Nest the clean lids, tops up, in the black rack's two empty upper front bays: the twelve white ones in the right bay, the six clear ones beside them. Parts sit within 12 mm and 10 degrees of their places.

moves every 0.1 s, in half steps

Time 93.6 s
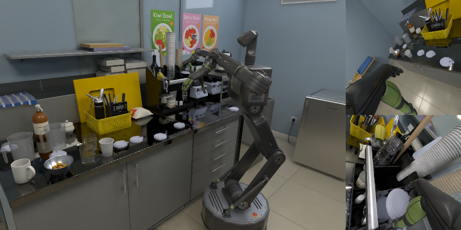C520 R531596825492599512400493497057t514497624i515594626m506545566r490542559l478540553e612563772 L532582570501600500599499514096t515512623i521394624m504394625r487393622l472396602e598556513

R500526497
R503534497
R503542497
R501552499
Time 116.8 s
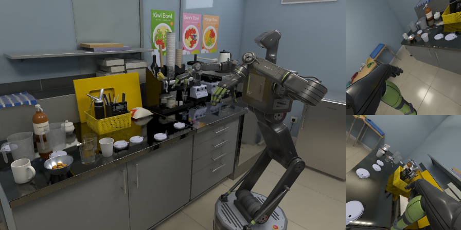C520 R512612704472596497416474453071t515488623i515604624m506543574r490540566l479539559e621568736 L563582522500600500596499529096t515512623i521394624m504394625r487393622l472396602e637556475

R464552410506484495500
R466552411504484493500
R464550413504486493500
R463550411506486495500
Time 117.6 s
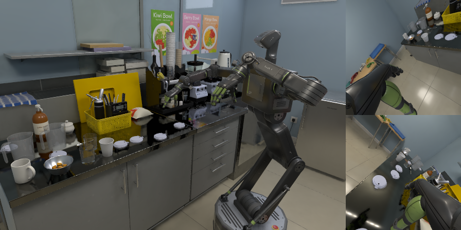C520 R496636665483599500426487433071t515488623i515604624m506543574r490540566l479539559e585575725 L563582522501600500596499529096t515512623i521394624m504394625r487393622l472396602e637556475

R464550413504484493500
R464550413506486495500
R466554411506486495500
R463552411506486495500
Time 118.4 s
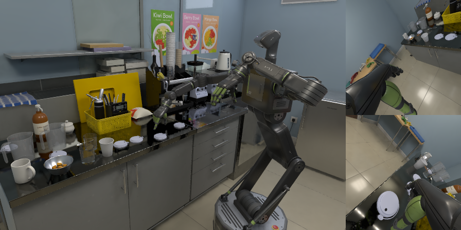C520 R481661630493600505442500418071t515488623i515604624m506543574r490540566l479539559e557589693 L563582521501600500596499529096t515512623i521394624m504394625r487393622l472396602e637556475

R495538483e487518466
R499518499
hold
hold
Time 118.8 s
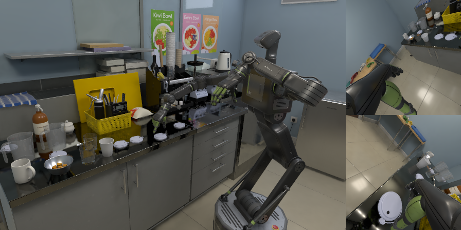C520 R481665629493600505442500418071t515488623i515604624m506543574r490540566l479539559e555592689 L564582521500600500596500529096t515512623i521394624m504394625r487393622l472396602e637556475

hold
hold
hold
hold
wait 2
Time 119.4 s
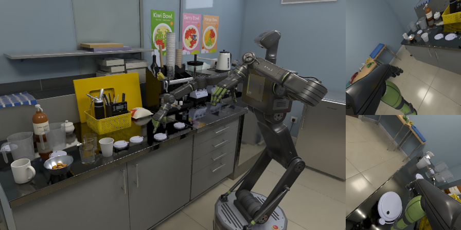C520 R481665629493600505442500419071t515488623i515604624m506543574r490540566l479539559e555592689 L563582521500600500596499529096t515512623i521394624m504394625r487393622l472396602e637556475

R501498501500504500500
R501498501500512500500
R503498500500522500500
R504498499500530500500
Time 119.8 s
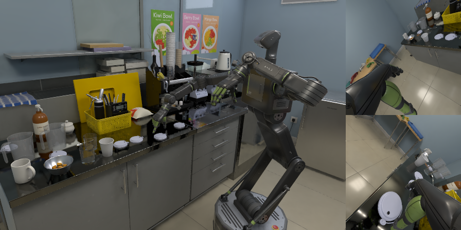C520 R481665629493600506435500424071t515488623i515604624m506543574r490540566l479539559e555591689 L563582521500600500596499529096t515512623i521394624m504394625r487393622l472396602e637556475

R503496500500534500500
R503496500500536500500
R503498500500536500500
R504498499500536500500
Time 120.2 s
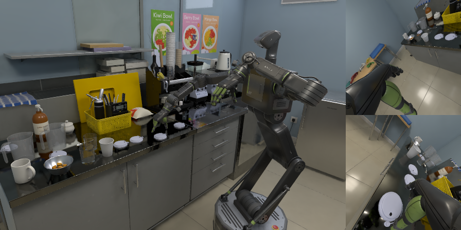C520 R481665629495600508418500443071t515488623i515604624m506543574r490540566l479539559e555589689 L563582521500600500596499529096t515512623i521394624m504394625r487393622l472396602e637556475

R504498499500536500500
R503496500499536501500e495500489
R503498500499536501500
R503496500500536500500
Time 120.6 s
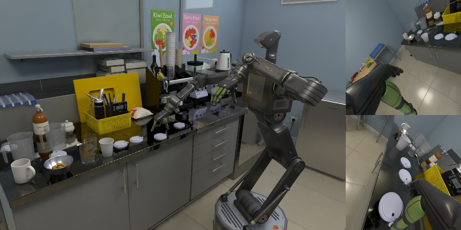C520 R481665629497600509406500467071t515488623i515604624m506543574r490540566l479539559e554589688 L563582521500600500596499529096t515512623i521394624m504394625r487393622l472396602e637556475

R504498499500536500500
R503498500500536500500
R503498500500536500500
R504498502500536500500
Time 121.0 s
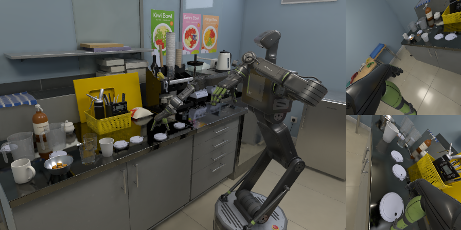C520 R481665629499600509400500494071t515488623i515604624m506543574r490540566l479539559e553591684 L563582521500600500596499529096t515512623i521394624m504394625r487393622l472396602e637556475

R504498502500536500500
R503498500500536500500
R503498500499536499500
R504498502500536500500e490502466
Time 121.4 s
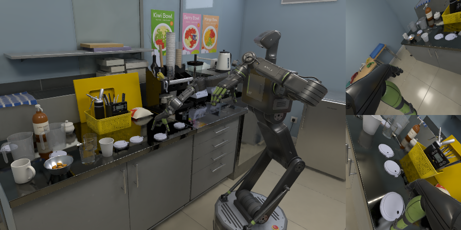C520 R482665629502600509402500521071t515488623i515604624m506543574r490540566l479539559e552593679 L563582521500600500596499529096t515512623i521394624m504394625r487393622l472396602e637556475

R503498500500534500500
R503498500500532500500
R504498502500524500500
R503498500500516500500
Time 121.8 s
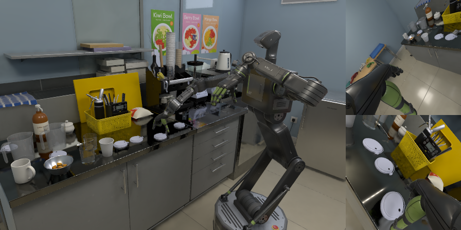C520 R482665629503600508410500543071t515488623i515604624m506543574r490540566l479539559e550594673 L563582521500600500596499529096t515512623i521394624m504394625r487393622l472396602e637556475

hold
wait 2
R501498501500500500500
R501500501
R501510501
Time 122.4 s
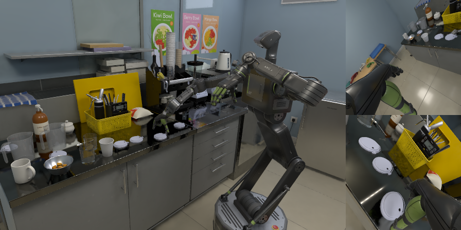C520 R482665629504600508411500546071t515488623i515604624m506543574r490540566l479539559e550594672 L563582521500600500596499529096t515512623i521394624m504394625r487393622l472396602e637556475

R501524501
R503536503501498499500
R503540503
R500536503
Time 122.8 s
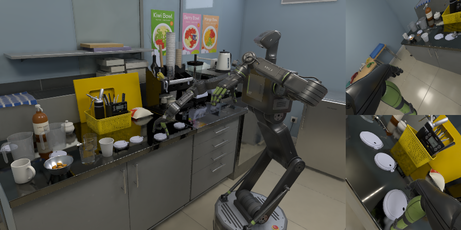C520 R482672629505600509411500545071t515488623i515604624m506543574r490540566l479539559e551598669 L563582521500600500596499529096t515512623i521394624m504394625r487393622l472396602e637556475

R501526501
R501512501
hold
hold
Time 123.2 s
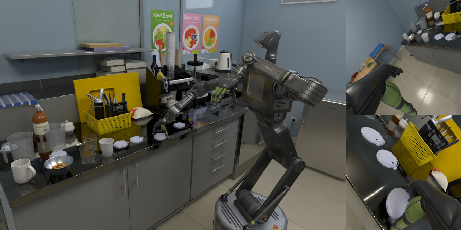C520 R482676629505600509411500545071t515488623i515604624m506543574r490540566l479539559e551600668 L563582521500600500596499529096t515512623i521394624m504394625r487393622l472396602e637556475

R503496500t500505501i500495501
R501494501500500503500t500511501i500488501
Rt500515501i500488501
Rt500508500i500492499
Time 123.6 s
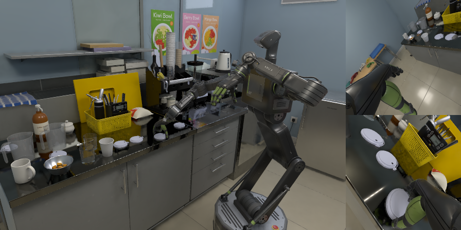C520 R482676629503600509411499545057t515497624i515595625m506543574r490540566l479539559e551600668 L563582521500600500596499529096t515512623i521394624m504394625r487393622l472396602e637556475

Rt500502501i500502500
Rt500504502i500496502m500500498r500500498l500500498
Rt500505501m500500497r500500497
Rt500506501i500493501m500500497l501500497
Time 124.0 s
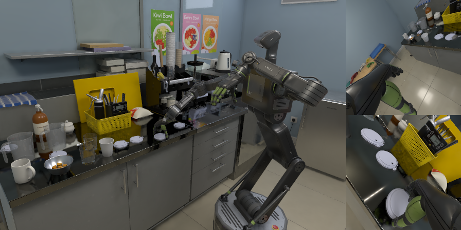C520 R482676629503600509411499545056t515498625i515595626m506543571r490540563l479539557e551600668 L563582521500600500596499529096t515512623i521394624m504394625r487393622l472396602e637556475

R503500503t500506500m500500497r500500497
Rm500500497r500500497l501501498
Rm500500497l500501498
Rm500500497r500501498
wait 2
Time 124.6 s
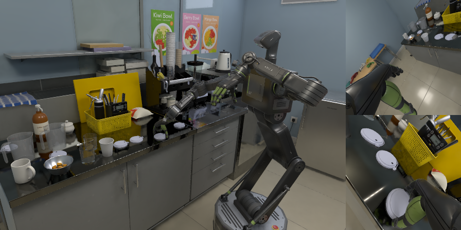C520 R482676629504600508411499545056t515498624i515595626m506543567r491541560l479540554e552600668 L563582521500600500596499529096t515512623i521394624m504394625r487393622l472396602e637556475

R503488503
R503472503e494482505
R503446506
R507424510501498501500
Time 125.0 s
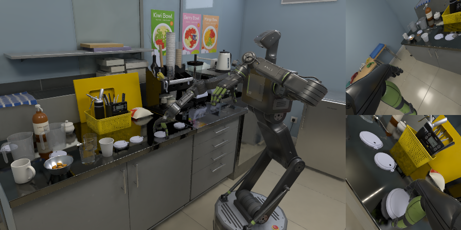C520 R482670630503600509411499545056t515498624i515595626m506543566r491541560l479540554e551596671 L563582521500600500596499529096t515512623i521394624m504394625r487393622l472396602e637556475

R515410522501490504500
R520402533501482507500
R526404547501476510500e520448591
R531410556500472511500
